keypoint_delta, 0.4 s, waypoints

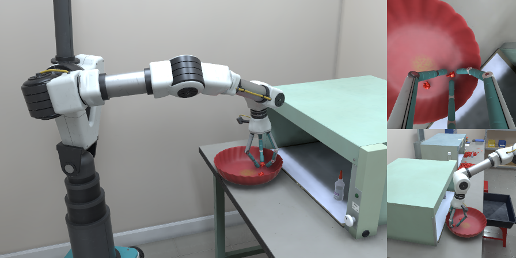R 234 666 1303, 10 99 10, 91 -13 40, 28, tips 0 -20 200, 18 11 199, -18 11 199. Camera 685, -2 37 93, 100 4 0

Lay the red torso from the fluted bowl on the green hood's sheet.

R500504501514499504489503493t500508499i495497500m507496500
